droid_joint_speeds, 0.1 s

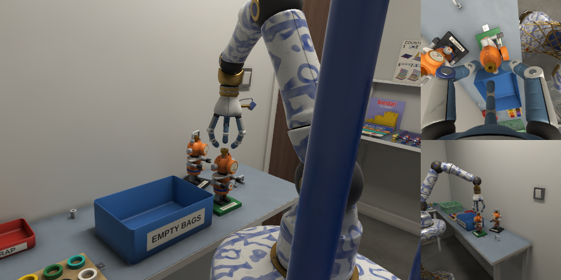R joints -14 24 -28 96 12 63 -168, 520 -63 1026, 0 -1 -100, -87 50 0, 43, tips 0 -30 146, 25 14 146, -26 15 146. Torso joints 538. Base. Camera -282 422 1305, 85 -45 -28, -46 -89 6

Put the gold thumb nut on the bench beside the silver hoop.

[-0.01, 0.02, 0.02, 0.06, 0.01, -0.09, 0.01, 0.69, 0.000, 0.000, 0.000, 0.000, 0.000, 0.000, 0.000, 0.000, 0.000, 0.000, 0.000, 0.000, 0.00]
